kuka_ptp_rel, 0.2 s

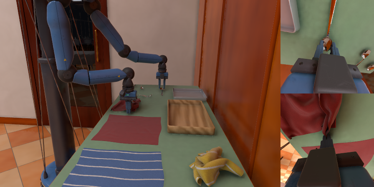R joints -26 -6 97 0 -92 -64, 367 -74 18, 0 0 -100, 100 1 0, 2. L joints 27 29 53 0 -83 -116, 542 449 31, 0 0 -100, -100 -1 0, 26. Torso joints 728. Base. Camera 597 -1183 468, -14 95 -29, 99 14 -1

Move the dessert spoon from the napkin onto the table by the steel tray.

R: GRIP(34.0)
L: PTP_REL {A1 -0.36, A2 -2.32, A3 7.85, A4 -0.01, A5 -5.49, A6 0.36}
